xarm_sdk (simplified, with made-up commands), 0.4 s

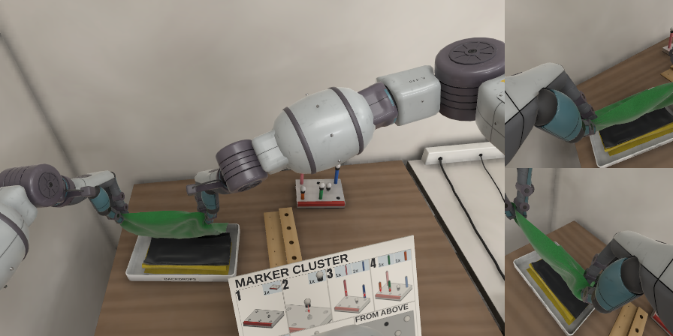R 633 248 257, -9 19 -98, 98 17 -5, 0, tips 22 51 151, 31 69 154, 6 67 153. L 685 459 278, -5 -20 -98, -96 27 -1, 0, tips 19 -49 153, 29 -63 155, 6 -60 154. Base. Camera 28 240 931, 73 -14 -66, -24 -97 -6
right.set_servo_cartesian([633.4, 248.4, 257.0, -176.8, -11.8, 99.0])
right.set_gripper_position(0)
right.move_thumb(22.2, 51.4, 151.5)
right.move_index(31.0, 68.8, 154.0)
right.move_middle(5.9, 67.1, 152.6)
left.set_servo_cartesian([685.1, 459.4, 278.4, -179.7, -11.7, -105.7])
left.set_gripper_position(0)
left.move_thumb(18.7, -48.9, 153.4)
left.move_index(29.1, -63.4, 155.1)
left.move_middle(6.0, -59.8, 154.0)
base.move(0.0, 0.0, 0.0)

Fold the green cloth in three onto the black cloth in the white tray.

right.set_servo_cartesian([619.5, 252.5, 255.4, -176.7, -11.7, 99.0])
right.move_thumb(24.4, 69.0, 144.5)
right.move_index(29.7, 56.4, 148.6)
right.move_middle(6.2, 62.8, 150.6)
left.set_servo_cartesian([670.0, 464.2, 276.7, -179.8, -11.7, -105.7])
left.move_thumb(23.9, -74.1, 143.7)
left.move_index(28.8, -44.1, 147.0)
left.move_middle(6.7, -52.4, 150.3)
